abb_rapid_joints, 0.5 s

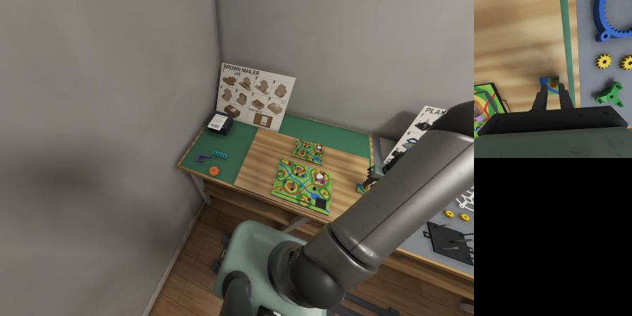R joints 22 41 -13 102 14 39 -38, 485 -277 55, 0 0 -100, -8 -100 0, 22. Torso joints 526. Base. Camera -2 176 724, 51 20 -84, 37 -93 0
MoveAbsJ [22.1,41.3,-13.0,101.8,13.8,38.6,-38.2], vmax, fine, tool0;
g_MoveTo 21.6;
Set_torso [525.7];
Set_base [0.0,0.0,0.0];

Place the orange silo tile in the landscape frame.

MoveAbsJ [22.6,43.2,-12.4,101.9,14.2,36.5,-38.5], vmax, fine, tool0;
Set_base [0.0,0.1,0.0];
